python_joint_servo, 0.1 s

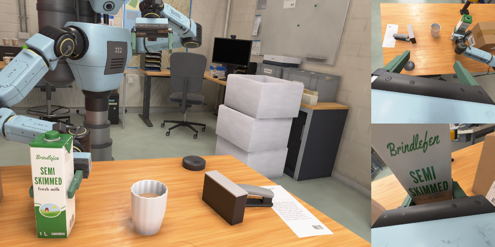R joints -14 51 -3 107 -33 -76 -87, 389 -615 107, 47 -87 -18, -88 -47 -1, 66. L joints 101 5 -71 108 -108 75 44, 361 -164 405, 39 -60 -70, -87 -48 -8, 110. Torso joints 276. Camera 834 -1014 445, -35 89 -29, 92 39 9
right.servo_j([-0.236, 0.885, -0.045, 1.861, -0.570, -1.319, -1.526])
right.gripper.move(0.066)
left.servo_j([1.761, 0.094, -1.237, 1.891, -1.877, 1.312, 0.764])
left.gripper.move(0.110)
torso.move(0.276)

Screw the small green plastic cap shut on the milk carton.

right.servo_j([-0.237, 0.884, -0.044, 1.865, -0.565, -1.320, -1.528])
right.gripper.move(0.060)
left.servo_j([1.768, 0.099, -1.201, 1.926, -1.912, 1.313, 0.890])
